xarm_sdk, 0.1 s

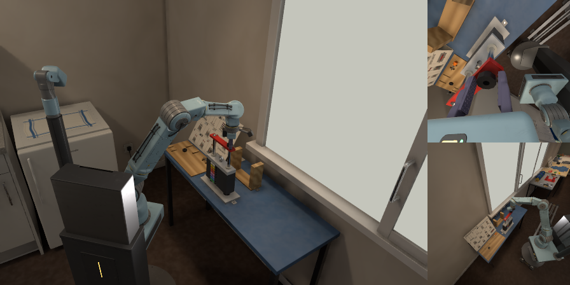R 384 -394 331, -1 0 -100, -98 -21 1, 40. Base. Camera -909 -572 1108, 85 17 -50, 22 -98 3
arm.set_servo_cartesian([383.5, -394.4, 330.5, 179.6, 0.3, -77.8])
arm.set_gripper_position(467)
base.move(0.0, 0.0, 0.0)

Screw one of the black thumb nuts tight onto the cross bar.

arm.set_servo_cartesian([385.7, -393.8, 330.5, 179.6, 0.2, -77.8])
arm.set_gripper_position(361)
